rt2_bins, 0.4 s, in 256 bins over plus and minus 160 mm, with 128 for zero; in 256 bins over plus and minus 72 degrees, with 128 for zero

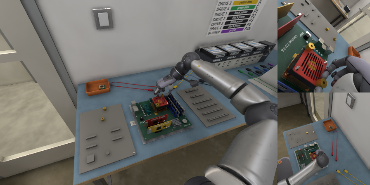R 443 -362 58, 0 0 -100, 42 91 0, 10, tips 15 23 90, 16 53 92, 5 38 53, -8 37 46. Base. Head -30 42. Camera 122 -45 475, 64 -37 -67, -50 -87 0

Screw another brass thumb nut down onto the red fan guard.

0 127 129 128 128 128 214 220 127 128 128 127 129 128 128 127 133 128 126 132 128 128 128 128 128
